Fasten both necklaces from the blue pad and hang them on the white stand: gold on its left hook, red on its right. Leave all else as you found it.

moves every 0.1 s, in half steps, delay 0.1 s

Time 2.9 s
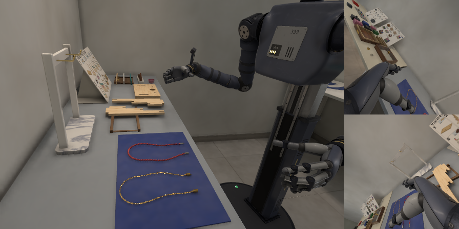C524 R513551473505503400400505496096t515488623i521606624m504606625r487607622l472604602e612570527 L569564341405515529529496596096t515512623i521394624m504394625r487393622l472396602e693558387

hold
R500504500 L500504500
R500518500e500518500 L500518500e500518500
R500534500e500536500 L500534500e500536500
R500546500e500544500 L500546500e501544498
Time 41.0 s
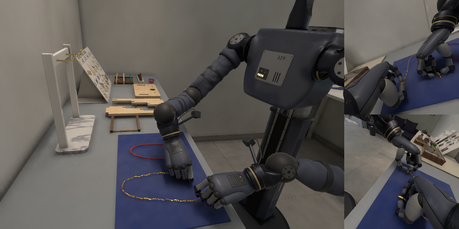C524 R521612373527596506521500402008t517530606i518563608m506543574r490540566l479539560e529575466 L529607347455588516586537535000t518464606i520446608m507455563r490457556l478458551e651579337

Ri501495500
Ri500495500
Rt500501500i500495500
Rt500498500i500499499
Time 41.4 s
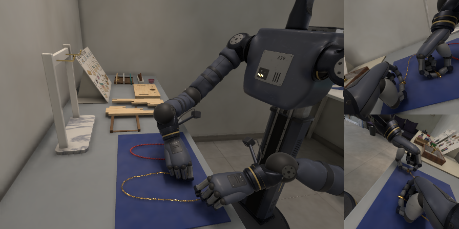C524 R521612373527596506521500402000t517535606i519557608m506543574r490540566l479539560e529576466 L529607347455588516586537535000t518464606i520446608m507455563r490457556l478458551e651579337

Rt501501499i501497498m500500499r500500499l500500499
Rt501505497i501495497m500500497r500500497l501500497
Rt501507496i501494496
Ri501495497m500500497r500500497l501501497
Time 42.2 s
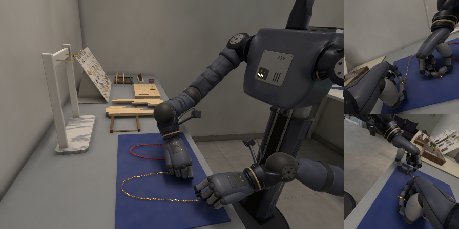C524 R521611373527596506521500402000t518536605i519554608m507543569r490540561l479539555e529575466 L529607347455588516586537535000t518464606i520446608m507455563r490457556l478458551e651579337

R498488503504528498500t501503499i501496498m500500497l500501498
R498492503502534497500t500503499i500497498m500500497r500501498
R499496504502536497500m500501498l500501499
R499496504503536495500i501497498r499502500
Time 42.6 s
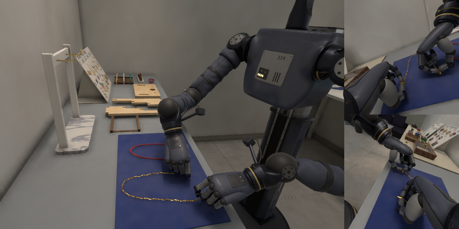C524 R521609374529596502501502400000t518535606i519554608m507543565r490540558l479540553e530578470 L529607347455588516586537535000t518464606i520446608m507455563r490457556l478458551e651579337

R499496504505534496500m500501500
R498498503504534498500
R498500503504534498500
R499498504502536497500
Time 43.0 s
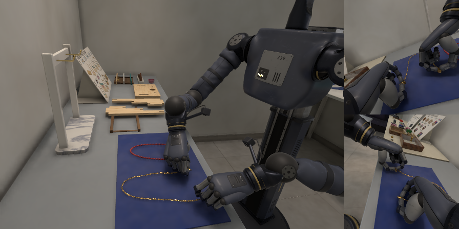C524 R521608374532595497475505403000t517535606i519554608m507544564r490542558l478541552e533581473 L529607347455588516586537535000t518464606i520446608m507455563r490457556l478458551e651579336

R501498503502536497500e508508513
R499500504504534498500e495500514
R499500504504534498500
R498500503504536498500
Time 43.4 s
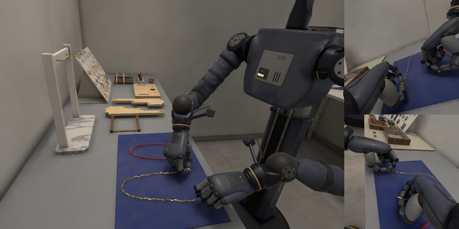C524 R520608375532594489447508415000t517535606i519554608m507544565r490542558l478541552e535583477 L529607347455588516586537535000t518464606i520446608m507455563r490457556l478458551e651579336

R501500503505536496500 L498498506
R501500503504534498500 L496500512
R501500503502534497500 L494504520
R501500503502536497500 L490504525
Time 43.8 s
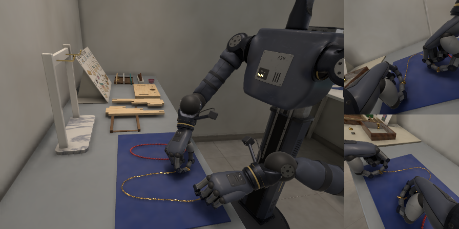C524 R520608375530594484429511430000t517535606i519554608m507544565r490542558l478541552e538585476 L529607348455588516586537535000t518464606i520446608m507455563r490457556l478458551e651580337

R501500503504536498500 L491504528
R502500501505534496500 L491504528
R501500498505534496500 L491504528
R502502494504532498500r500500499 L489504526
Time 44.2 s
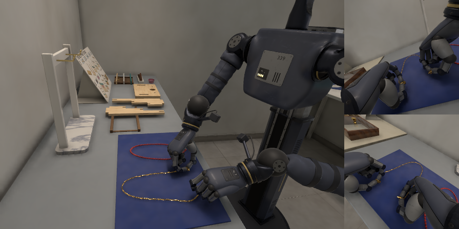C524 R520608376528594478414515452000t517535606i519554608m507544565r490542558l478541552e543588473 L527608354455588516586537535000t518464606i520446608m507455563r490457556l478458551e648584341

R507504483503524499500t501504498e514498473 L492502521
R511506474503514499500e509494470 L495500518
R510502475e505494475 L495500514
R506502485500502500500e503498485 L496502512
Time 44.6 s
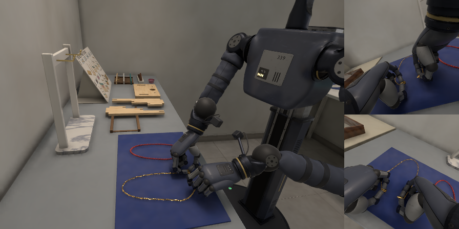C524 R521609372525594475406517469000t518536606i519554608m507544565r490542557l478541552e546588467 L525608358455588516586537535000t518464606i520446608m507455563r490457556l478458551e646586345

R503500492 L497500508
R501500496 L498500506
hold
hold
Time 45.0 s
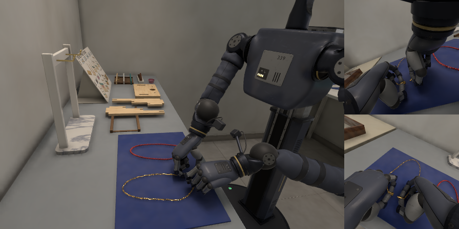C524 R522609370525594475406517470000t518536606i519554608m507544565r490542557l478541552e547587464 L524609360455588516586537535000t518464606i520446608m507455563r490457556l478458551e645588347

hold
Lt502493497
hold
hold
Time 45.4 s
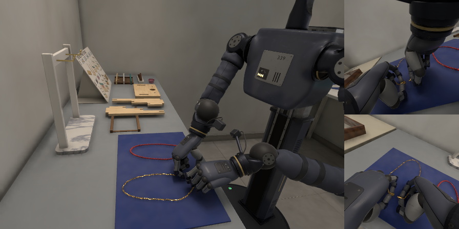C524 R522609369525594475406517470000t518536606i519554608m507544565r490542557l478541552e547587464 L524609360455588516586537535000t519464606i520446608m507455563r490457556l478458551e645588347

hold
R502498497508500503500e490490490 L501498503493498495500
R502498497515498503500e479480481 L499496504486494493500
R501496496517498504500e476478478 L498496506483494493500
